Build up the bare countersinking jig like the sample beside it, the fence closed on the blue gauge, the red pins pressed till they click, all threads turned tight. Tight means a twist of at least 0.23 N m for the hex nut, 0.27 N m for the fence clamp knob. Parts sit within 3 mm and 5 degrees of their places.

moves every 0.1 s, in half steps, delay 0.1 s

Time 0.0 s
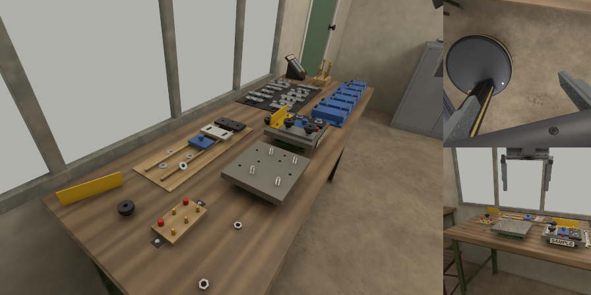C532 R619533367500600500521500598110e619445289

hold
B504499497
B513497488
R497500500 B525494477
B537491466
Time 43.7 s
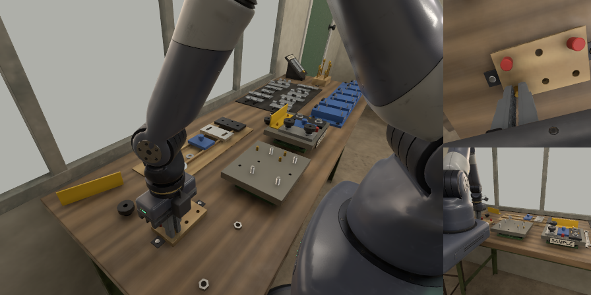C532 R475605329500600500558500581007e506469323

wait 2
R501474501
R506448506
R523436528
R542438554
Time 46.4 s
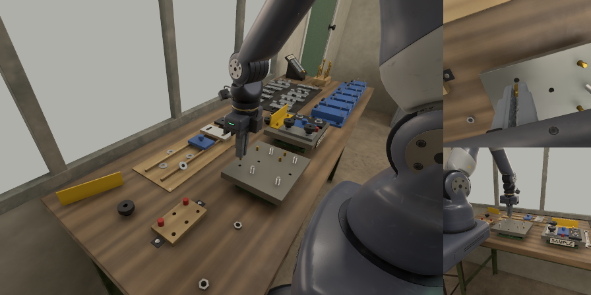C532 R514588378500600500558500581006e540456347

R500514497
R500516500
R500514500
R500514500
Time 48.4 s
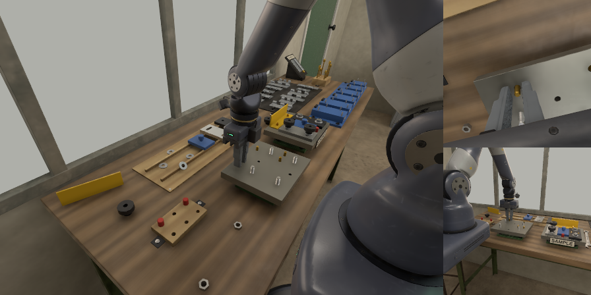C532 R513594378500600500558500581016e536460351

R500486500
R500474500
R501478499
R501490499
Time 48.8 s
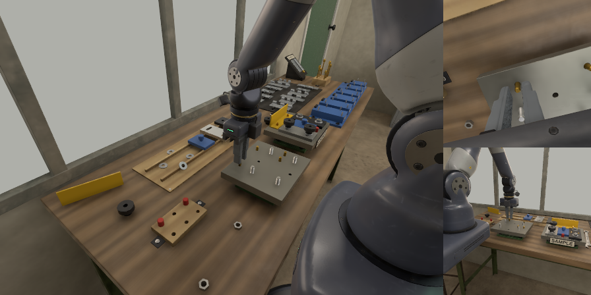C532 R513591378500600500558500581016e537458349

hold
hold
R500498500500500500484
hold
hold
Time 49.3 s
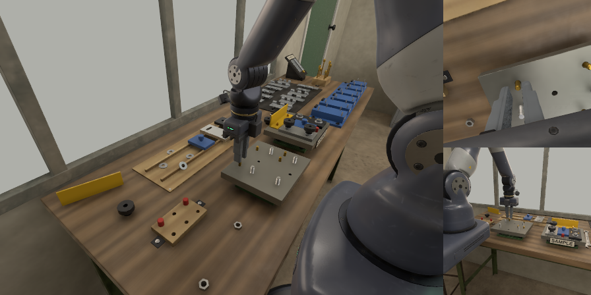C532 R513590378500600500558500581013e538457348

hold
R503504500
R503514500
R501520499
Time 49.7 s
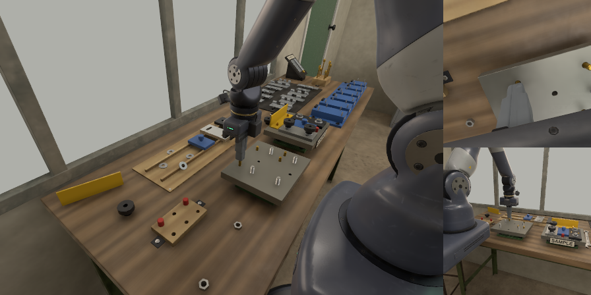C532 R513591378500600500558500581000e538457348

R501520499
R501522499
R501524499
R501526499
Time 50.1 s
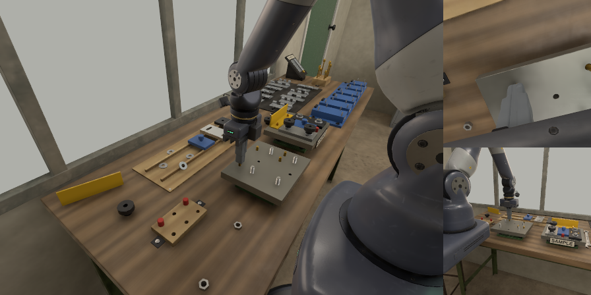C532 R513593378500600500558500581000e537458350

R501528499
hold
hold
R501506499
R497486494
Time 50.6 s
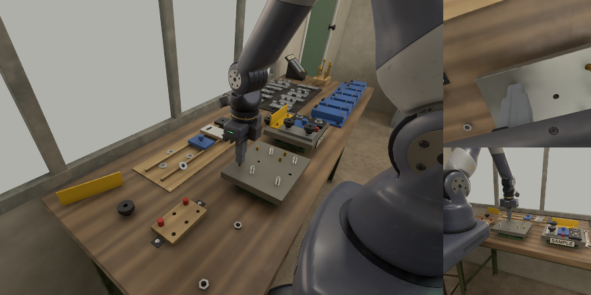C532 R513593378500600500558500581000e537459350

R474468478
R448460459499502501529
R431474445
R424490441500500500500
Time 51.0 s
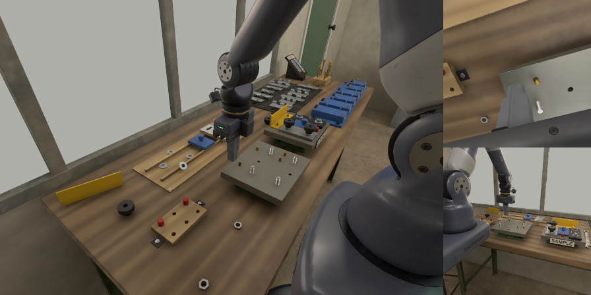C532 R506587372500600499559501581003e536456344

R421504438
R421512438
R424522441
R428530445
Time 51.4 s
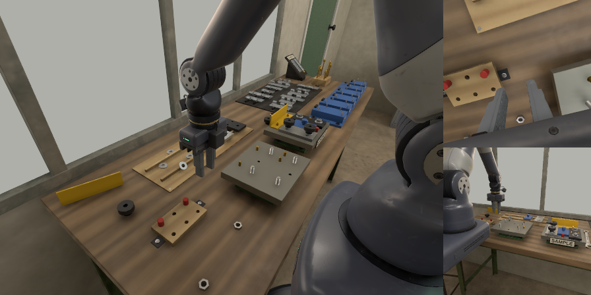C532 R488588358500600500559500581029e527457337

R451536462
R473538477
R490528490
R499514499
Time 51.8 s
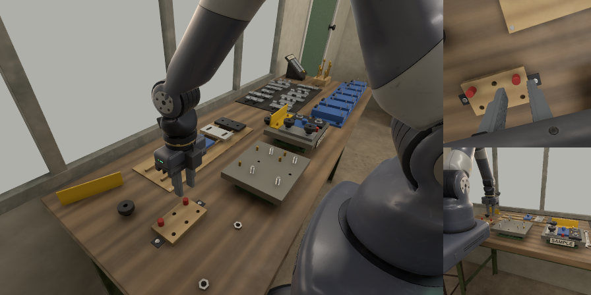C532 R479596351500600500559500581029e517463334

hold
hold
R503500500
hold
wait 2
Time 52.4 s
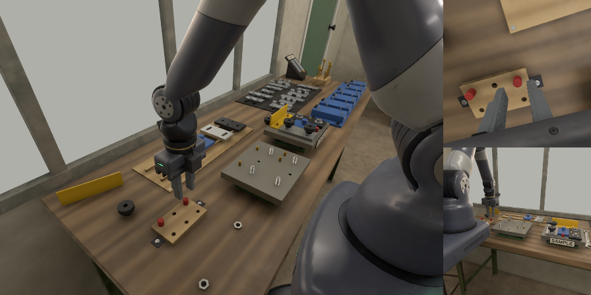C532 R479597351500600500559500581029e515465334

R503510500
R503522500
R501526501
R500522500
R501520499
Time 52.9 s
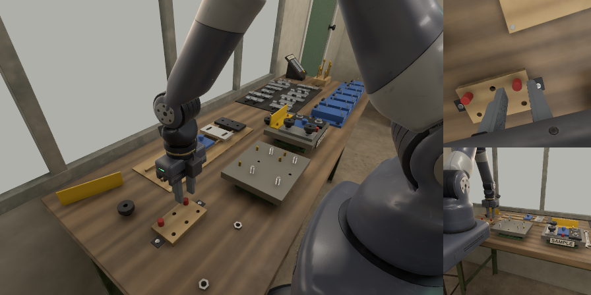C532 R479601351500600500559500581029e513467336

R501518499
R501514501
R501508501
hold
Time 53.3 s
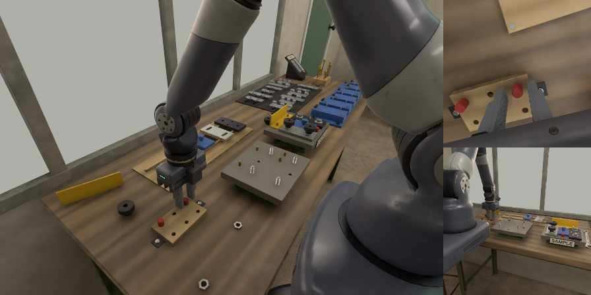C532 R479605351500600500559500581029e510470337

hold
R503498500500500500471
hold
R500500500
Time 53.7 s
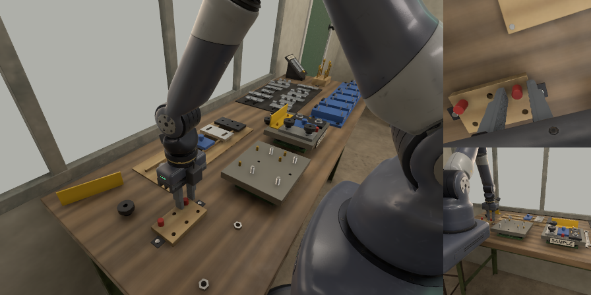C532 R479605351500600500559500581027e510470337

R500500500
hold
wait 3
R503478500
R509454505
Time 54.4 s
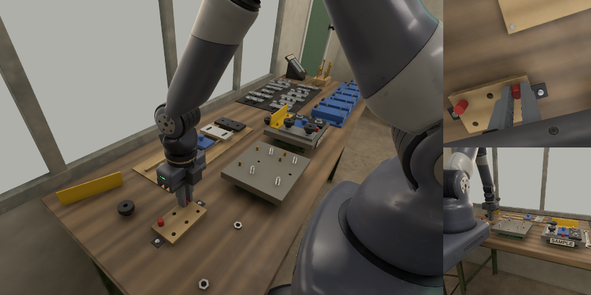C532 R479605351500600500559500581012e510470337

R532438522
R559438537
R576446548
R582456553
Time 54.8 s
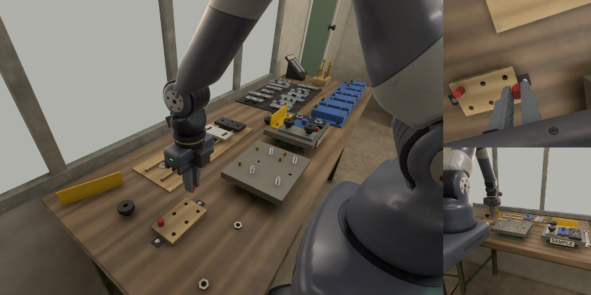C532 R485594355500600500559501581012e520461336

R585466556
R588472556
R589478557
R589482557
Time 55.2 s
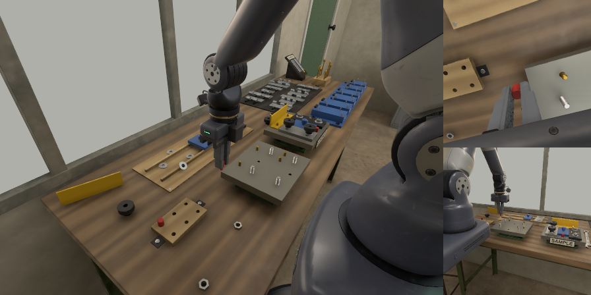C532 R503586367499600499559501581012e535455340

R591492559
R585502556
R566516544
R543526527
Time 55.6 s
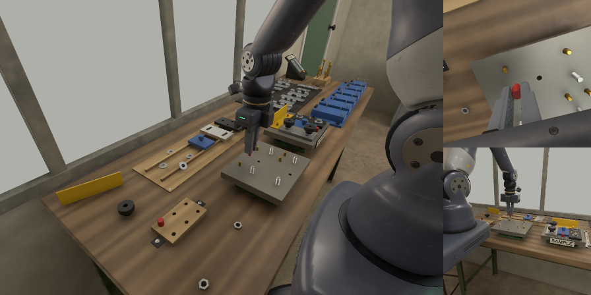C532 R522584379499600499559501581012e546453345

R520524514
R507514504
R500506500
hold
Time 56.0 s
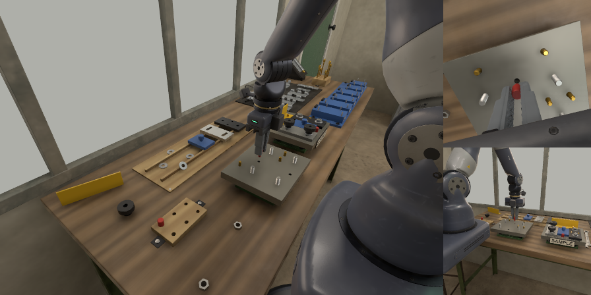C532 R528589383500600499559501581012e547455350

hold
hold
R501504499
R501510499
R501512499
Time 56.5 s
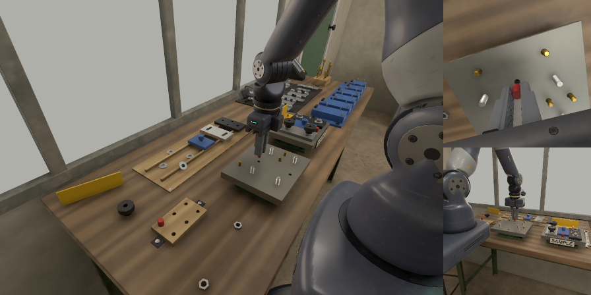C532 R527589383500600500559500581012e546456351

R500510500
R500510500
R501508499
R501508499
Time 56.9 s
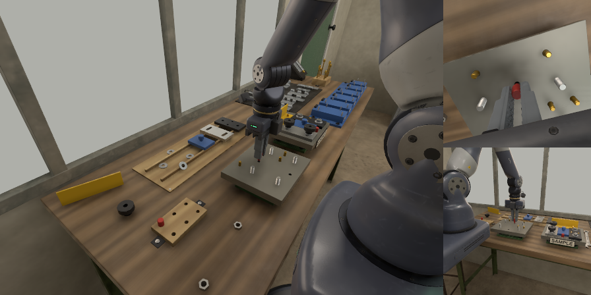C532 R527592383500600499559501581012e545457353

R501508499
R500508500
R500510500
R500512500
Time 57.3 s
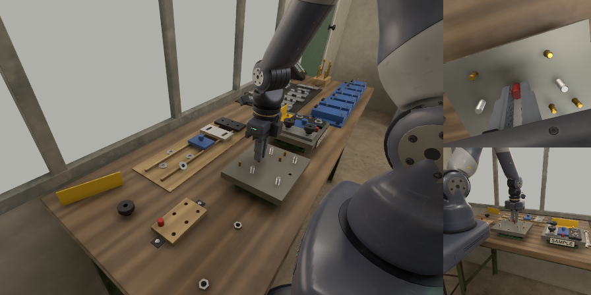C532 R527593383500600500559500581012e545458354

R501512499
hold
hold
R501504499
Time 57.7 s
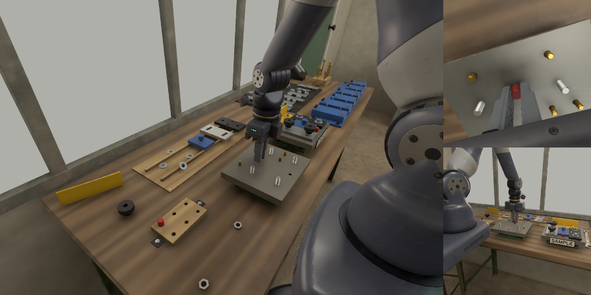C532 R527594383500600500559500581012e544458355

R501500499500500500510
hold
hold
hold
R500496500
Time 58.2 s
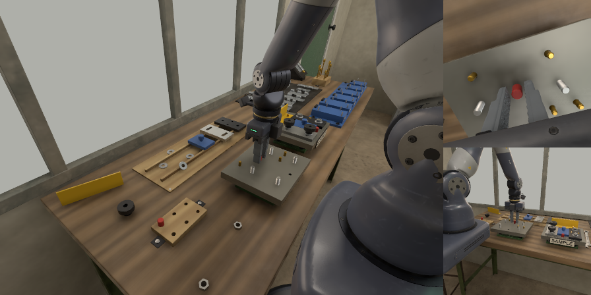C532 R528594383500600500559500581022e544458355

R500484500
R500474500
R500478500
R500488500
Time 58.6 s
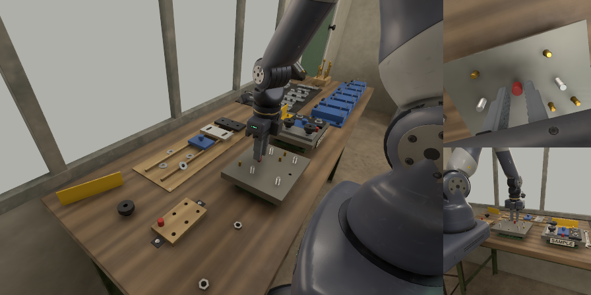C532 R527591383500600500559500581022e545457352

hold
hold
R503500500500500500478
hold
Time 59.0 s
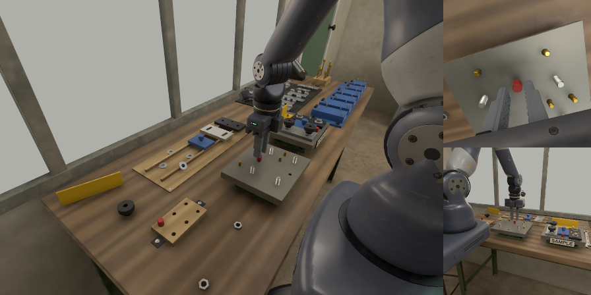C532 R527590383500600500559500581022e546456351

R500500500
hold
R500502500
R501508499
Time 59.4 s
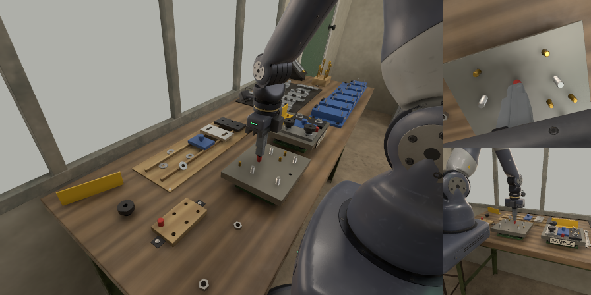C532 R527590383500600500559500581000e546456351

R501516499
R501518499
R501522499
R501528499
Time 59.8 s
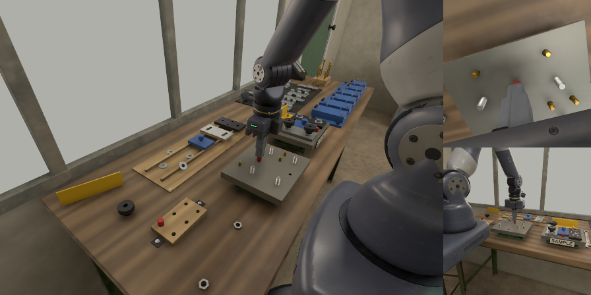C532 R527591383500600500559500581000e545457353

R501526499
hold
hold
R501506499
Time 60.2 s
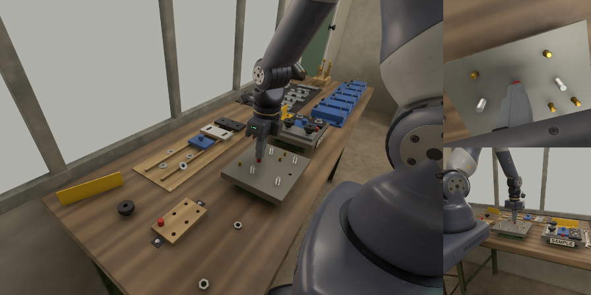C532 R527592383499600500559500581000e545457353

R500484503
R494462530
R486452561500502500540
R481468584500502500540
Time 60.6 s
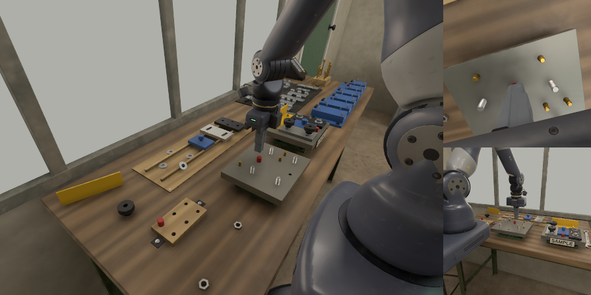C532 R526587388500600500559500581000e547456351

R477484594500500500540
R476496598500500500540
R477502600500500500540
R477506597500500500540
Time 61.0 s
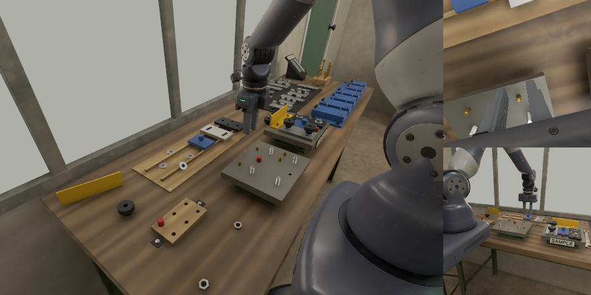C532 R521584408500600499559501581032e546460358

R476508598501500501537
R477510597
R477514597
R477518597
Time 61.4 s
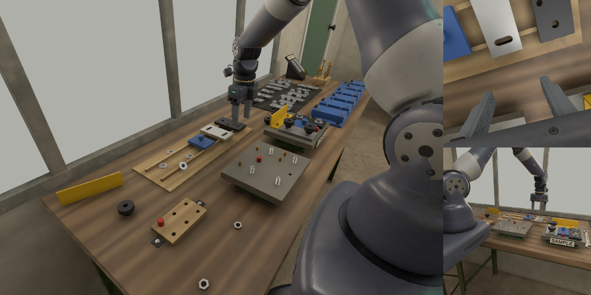C532 R516586430499600499559501581068e543471370

R477520597
R478526595
R481532587
R485536565
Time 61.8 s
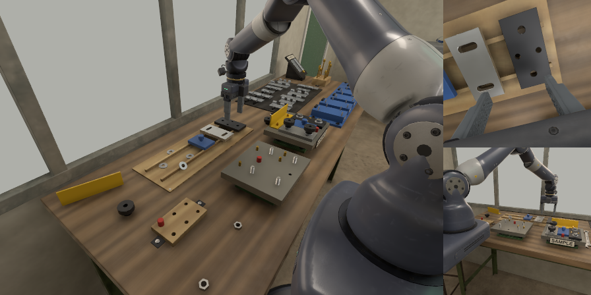C532 R510591450500600499559501581073e539488382

R490534540
R495524517
R499512504
R500502500
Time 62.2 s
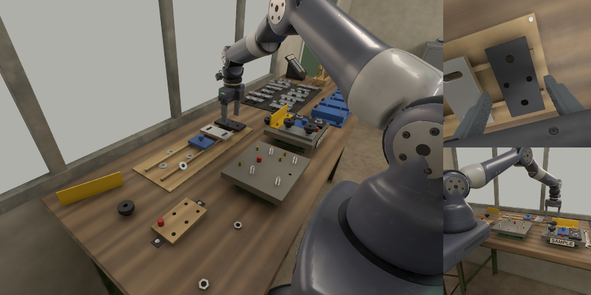C532 R508598458500600499559501581073e538502389

hold
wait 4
R501496496
hold
hold
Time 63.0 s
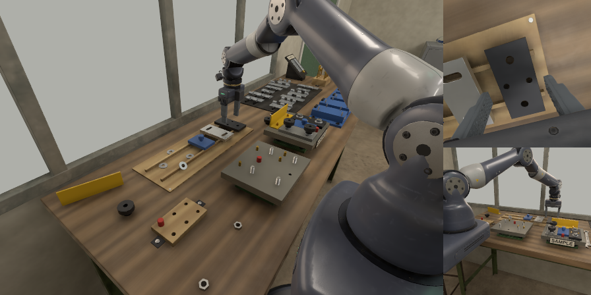C532 R508598458499600500559501581073e538502389

hold
R501510501
R500520503500500497500
R501520501
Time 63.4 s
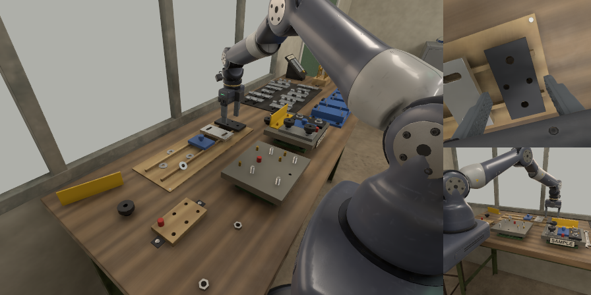C532 R508600458500600499559501581073e538502389

R501514499
R501514499
R500516497
R500512497
